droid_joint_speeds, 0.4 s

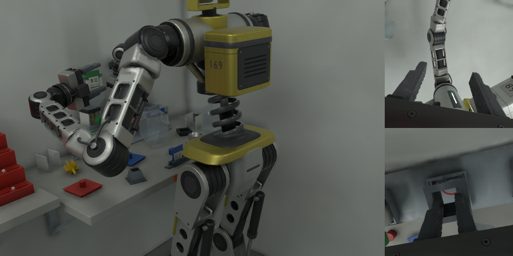R joints 72 4 -71 50 58 -83 37, 596 -39 170, 17 2 -98, 10 -100 0, 19. L joints -25 39 29 121 144 -77 15, 288 229 358, 18 -97 17, -3 17 98, 64. Torso joints 461. Base. Camera -812 870 610, 70 -64 -32, -69 -73 -4

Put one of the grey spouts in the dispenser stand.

[-0.10, -0.06, -0.02, -0.14, -0.05, 0.14, -0.05, 0.80, 0.00, 0.00, 0.00, 0.00, 0.00, 0.00, 0.00, 0.41, 0.000, 0.000, 0.000, 0.000]
